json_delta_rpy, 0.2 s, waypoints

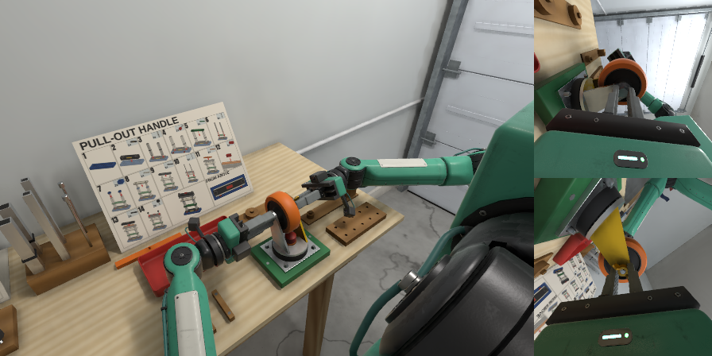R 492 2 126, 3 100 0, -85 2 53, 17. L 494 90 125, -5 -100 1, -24 2 97, 16. Base. Camera 103 403 598, 64 -51 -58, -64 -77 -2

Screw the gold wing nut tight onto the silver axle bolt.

{"right": {"position": {"x": -0.5, "y": 0.3, "z": 0.2}, "rotation": {"roll": 0.1, "pitch": -0.1, "yaw": 0.1}, "grip": 0.00}, "left": {"position": {"x": -0.1, "y": -0.4, "z": 0.1}, "rotation": {"roll": -0.1, "pitch": 0.0, "yaw": 0.1}, "grip": 0.00}}
